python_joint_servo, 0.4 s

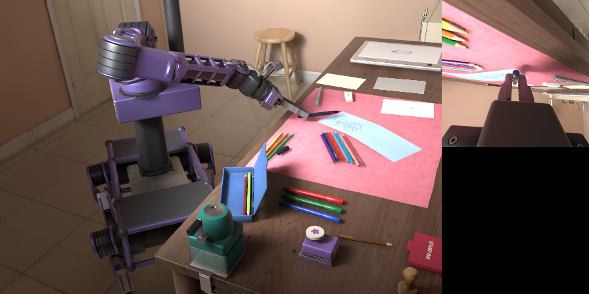R joints -163 -78 -108 134 -152 35 -105, 295 431 34, 15 80 -58, -98 18 -1, 10. Torso joints 13. Camera 1414 -106 634, -84 21 -50, 28 96 -7
arm.servo_j([-2.847, -1.363, -1.892, 2.341, -2.651, 0.612, -1.825])
arm.gripper.move(0.010)
torso.move(0.013)

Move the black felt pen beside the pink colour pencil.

arm.servo_j([-2.834, -1.292, -1.837, 2.355, -2.565, 0.591, -1.831])
arm.gripper.move(0.000)
